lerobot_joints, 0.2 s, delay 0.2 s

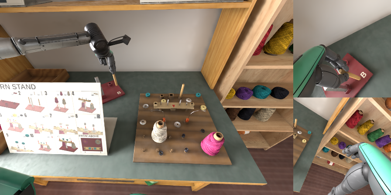R joints 44 91 12 118 97 -102 29, 352 -371 435, 0 1 -100, 100 0 0, 96, tips 15 -12 123, 21 106 124, 4 106 125, -13 107 122, -28 104 102. L joints 112 55 -109 94 64 -69 71, 604 307 193, 1 0 -100, -90 -44 -1, 2, tips 16 -37 124, 24 -54 125, 6 -56 126, -10 -43 56, -22 -42 51. Torso joints 270. Base. Head 12 39. Camera 126 18 508, 70 17 -70, 21 -98 -2
{"right_j1.pos": 44.4, "right_j2.pos": 90.6, "right_j3.pos": 11.9, "right_j4.pos": 117.6, "right_j5.pos": 97.2, "right_j6.pos": -101.9, "right_j7.pos": 28.7, "right_grip.pos": 100, "right_thumb_x.pos": 14.9, "right_thumb_y.pos": -12.1, "right_thumb_z.pos": 123.0, "right_index_x.pos": 21.1, "right_index_y.pos": 105.7, "right_index_z.pos": 124.2, "right_middle_x.pos": 4.0, "right_middle_y.pos": 106.4, "right_middle_z.pos": 125.3, "right_ring_x.pos": -12.5, "right_ring_y.pos": 106.7, "right_ring_z.pos": 121.6, "right_little_x.pos": -28.1, "right_little_y.pos": 104.4, "right_little_z.pos": 102.2, "left_j1.pos": 111.8, "left_j2.pos": 55.5, "left_j3.pos": -108.5, "left_j4.pos": 93.8, "left_j5.pos": 63.7, "left_j6.pos": -68.8, "left_j7.pos": 70.7, "left_grip.pos": 2, "left_thumb_x.pos": 15.7, "left_thumb_y.pos": -37.5, "left_thumb_z.pos": 124.4, "left_index_x.pos": 23.7, "left_index_y.pos": -53.7, "left_index_z.pos": 125.4, "left_middle_x.pos": 5.9, "left_middle_y.pos": -55.6, "left_middle_z.pos": 126.1, "left_ring_x.pos": -10.2, "left_ring_y.pos": -42.6, "left_ring_z.pos": 55.9, "left_little_x.pos": -21.9, "left_little_y.pos": -41.8, "left_little_z.pos": 51.0, "t1.pos": 270.5, "forward.pos": 0.0, "left.pos": 0.0, "turn_left.pos": 0.0, "pan.pos": 12.3, "tilt.pos": 38.7}

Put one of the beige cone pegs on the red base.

{"right_j1.pos": 44.4, "right_j2.pos": 90.7, "right_j3.pos": 11.9, "right_j4.pos": 117.6, "right_j5.pos": 97.3, "right_j6.pos": -101.8, "right_j7.pos": 28.7, "right_grip.pos": 100, "right_thumb_x.pos": 14.9, "right_thumb_y.pos": -12.0, "right_thumb_z.pos": 123.1, "right_index_x.pos": 21.1, "right_index_y.pos": 105.6, "right_index_z.pos": 124.2, "right_middle_x.pos": 3.9, "right_middle_y.pos": 106.3, "right_middle_z.pos": 125.3, "right_ring_x.pos": -12.6, "right_ring_y.pos": 106.7, "right_ring_z.pos": 121.6, "right_little_x.pos": -28.2, "right_little_y.pos": 104.3, "right_little_z.pos": 102.2, "left_j1.pos": 113.8, "left_j2.pos": 63.3, "left_j3.pos": -110.8, "left_j4.pos": 90.0, "left_j5.pos": 62.8, "left_j6.pos": -70.9, "left_j7.pos": 71.6, "left_grip.pos": 0, "left_thumb_x.pos": 13.7, "left_thumb_y.pos": -47.4, "left_thumb_z.pos": 121.3, "left_index_x.pos": 22.6, "left_index_y.pos": -49.8, "left_index_z.pos": 124.1, "left_middle_x.pos": 5.9, "left_middle_y.pos": -48.6, "left_middle_z.pos": 123.0, "left_ring_x.pos": -10.4, "left_ring_y.pos": -42.8, "left_ring_z.pos": 55.5, "left_little_x.pos": -21.2, "left_little_y.pos": -41.0, "left_little_z.pos": 51.6, "t1.pos": 270.5, "forward.pos": 0.1, "left.pos": -0.1, "turn_left.pos": 0.0, "pan.pos": 12.4, "tilt.pos": 38.7}
